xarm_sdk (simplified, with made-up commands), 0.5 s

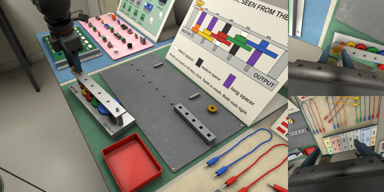R 659 -479 283, 0 0 -100, 0 -100 0, 110. L 490 167 93, 0 0 -100, 20 -98 0, 37. Camera 421 -437 485, 34 63 -70, 86 -51 -4
right.set_servo_cartesian([658.9, -478.9, 282.6, -179.9, 0.1, 0.0])
right.set_gripper_position(850)
left.set_servo_cartesian([490.4, 166.9, 92.6, -180.0, 0.2, 11.7])
left.set_gripper_position(286)

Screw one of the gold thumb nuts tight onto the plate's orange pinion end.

right.set_servo_cartesian([659.1, -479.1, 282.4, -179.9, 0.1, 0.0])
left.set_servo_cartesian([490.4, 167.3, 92.4, -179.8, 0.1, 35.0])
